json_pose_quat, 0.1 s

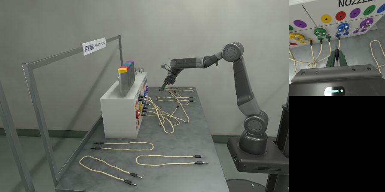R 623 -303 203, 57 -7 -82, -12 -99 0, 13. Base. Camera 547 1106 686, 14 -92 -36, -99 -13 -5
{"arm": {"position": [0.623, -0.303, 0.203], "rotation": [0.020, 0.952, -0.057, 0.300], "gripper": 0.013}, "base": [0.000, 0.000, 0.000]}

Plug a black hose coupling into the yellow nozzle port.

{"arm": {"position": [0.668, -0.292, 0.208], "rotation": [0.004, 0.954, -0.007, 0.300], "gripper": 0.000}}
